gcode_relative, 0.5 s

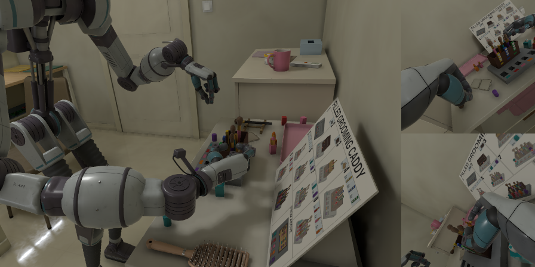R 702 -90 132, -17 98 -1, 98 17 -2, 10, tips 24 37 134, 26 80 135, 9 54 93. L 533 249 153, 22 -4 -97, -96 17 -23, 0, tips 21 -49 153, 25 -65 155, 9 -54 86. Base. Camera 864 -794 528, -31 84 -44, 95 31 -7

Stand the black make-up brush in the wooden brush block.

T1 G91 G1 X-14.2 Y-20.9 Z21.4 A-6.7 B-4.0 C-2.5 S10.0
T2 G91 G1 X10.3 Y7.4 Z-0.2 A-3.1 B-0.4 C7.6 S1.1
T2 M100 (thumb) -0.3 9.7 1.2
T2 M100 (index) -1.5 -12.3 1.1
T2 M100 (middle) 0.0 0.0 6.1
